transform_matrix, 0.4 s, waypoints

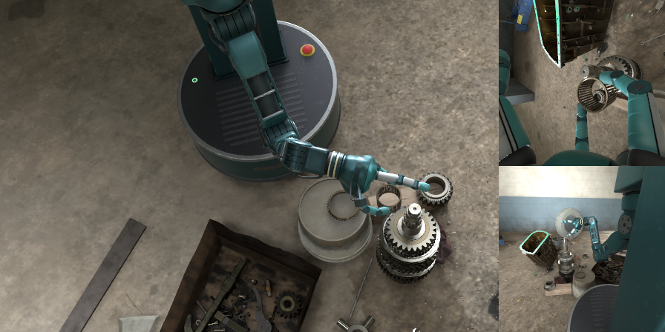R 589 271 557, 35 64 -68, -33 -59 -73, 108, tips 0 -108 139, 34 20 154, -34 20 154. Camera 1080 77 1909, -43 -8 -90, 19 97 -18
matrix: 0.875 -0.332 0.353 0.589 -0.485 -0.594 0.642 0.271 -0.004 -0.732 -0.681 0.557; gripper: 0.108; thumb: 0.000 -0.108 0.139; index: 0.034 0.020 0.154; middle: -0.034 0.020 0.154

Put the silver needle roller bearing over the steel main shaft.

matrix: 0.874 -0.332 0.355 0.611 -0.486 -0.594 0.641 0.307 -0.002 -0.733 -0.680 0.572; gripper: 0.093; thumb: 0.000 -0.107 0.139; index: 0.015 0.008 0.148; middle: -0.015 0.008 0.148
